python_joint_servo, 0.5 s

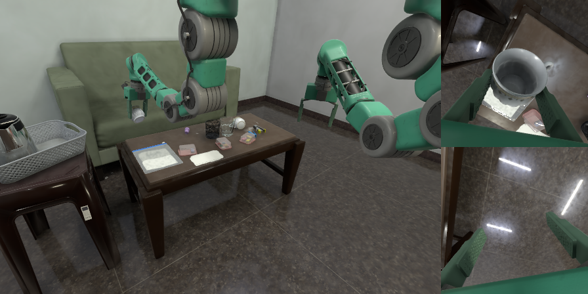R joints -25 -56 96 77 69 -158 94, 319 -84 710, 0 0 -100, 0 -100 0, 104. L joints 60 7 42 61 44 -138 60, 240 719 620, -11 9 -99, 93 -34 -13, 69. Torso joints 26. Base. Camera -590 -24 1041, 82 30 -49, 36 -93 3
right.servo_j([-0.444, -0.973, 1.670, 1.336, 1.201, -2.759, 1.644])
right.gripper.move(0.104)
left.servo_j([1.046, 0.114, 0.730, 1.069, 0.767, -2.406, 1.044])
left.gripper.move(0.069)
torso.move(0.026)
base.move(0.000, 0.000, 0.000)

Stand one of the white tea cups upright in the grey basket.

right.servo_j([-0.445, -0.972, 1.670, 1.335, 1.200, -2.758, 1.645])
left.servo_j([1.222, 0.169, 0.646, 1.196, 0.526, -2.030, 0.713])
left.gripper.move(0.056)
